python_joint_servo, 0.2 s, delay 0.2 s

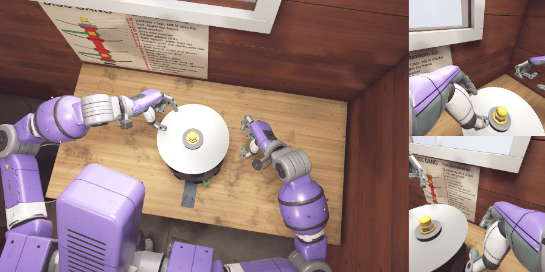R joints 67 75 -16 112 97 -70 27, 482 -272 380, -6 46 -89, 98 18 3, 31, tips 16 15 107, 16 79 107, 6 44 75, -10 40 66. L joints 114 33 -62 109 79 -68 68, 498 -53 434, -19 -54 -82, -94 33 0, 32, tips 15 -14 124, 15 -80 125, 7 -43 74, -10 -40 66. Torso joints 393. Base. Camera 219 -202 1349, 25 4 -97, 17 -99 0
right.servo_j([1.169, 1.309, -0.285, 1.953, 1.691, -1.215, 0.472])
right.gripper.move(0.031)
right.move_thumb(0.016, 0.015, 0.107)
right.move_index(0.016, 0.079, 0.107)
right.move_middle(0.006, 0.044, 0.075)
right.move_ring(-0.010, 0.040, 0.066)
left.servo_j([1.984, 0.581, -1.083, 1.906, 1.371, -1.193, 1.182])
left.gripper.move(0.032)
left.move_thumb(0.015, -0.014, 0.124)
left.move_index(0.015, -0.080, 0.125)
left.move_middle(0.007, -0.043, 0.074)
left.move_ring(-0.010, -0.040, 0.066)
torso.move(0.393)
base.move(0.000, 0.000, 0.000)

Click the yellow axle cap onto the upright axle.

right.servo_j([1.171, 1.309, -0.286, 1.954, 1.690, -1.216, 0.473])
right.move_index(0.016, 0.078, 0.108)
right.move_middle(0.006, 0.044, 0.074)
left.servo_j([2.058, 0.554, -1.036, 1.843, 1.446, -1.262, 1.158])
left.move_thumb(0.015, -0.015, 0.124)
left.move_middle(0.007, -0.044, 0.073)
left.move_ring(-0.010, -0.040, 0.065)
